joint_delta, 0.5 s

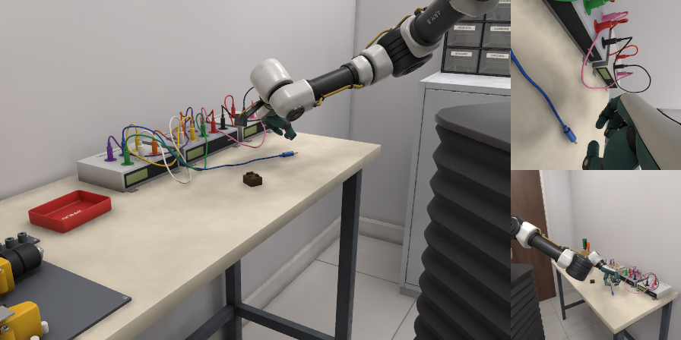R joints -19 60 103 17 -109 75, 210 -607 52, -60 -13 -79, 21 -98 0, 10, tips 18 29 106, 18 65 108, 6 44 75, -10 40 66, -22 39 60. Torso joints 363. Base. Camera 637 526 390, -28 -90 -33, -96 29 -1

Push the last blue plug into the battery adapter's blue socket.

R554403424393525430501t500499500i500500500m500500500r500500500l500500500 B500500500
